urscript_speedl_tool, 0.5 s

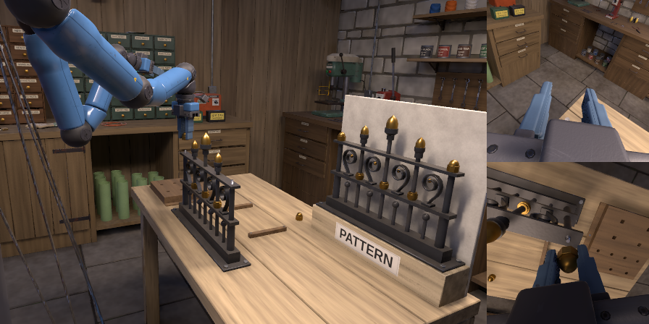R -205 263 1367, 0 100 0, -82 0 57, 25. L -357 49 1593, 45 29 85, 88 0 -47, 40. Base. Camera 573, 1 25 97, 100 -3 0

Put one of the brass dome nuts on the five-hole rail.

speedl(in_tool([0.000, -0.001, 0.018, 0.00, 0.00, 0.00]), a=5) # right
rq_move(255) # right
speedl(in_tool([0.000, 0.000, 0.000, 0.00, 0.00, 0.00]), a=5) # left
rq_move(146) # left
set_base([0.000, 0.000, 0.000])
